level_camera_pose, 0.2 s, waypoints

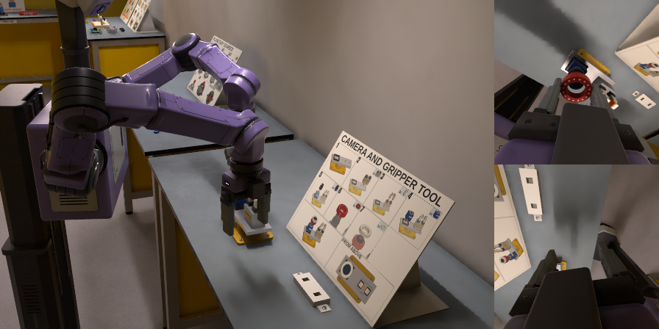R 4 572 993, 0 100 0, -82 0 -57, 80. L -9 550 1265, 0 100 0, 71 0 -70, 57. Base. Camera 723, 0 40 92, 100 -1 0
R501643498500600500418500443080 L498637566500600500571500430057 B500500500

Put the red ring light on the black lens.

L498638566500600500571500430047
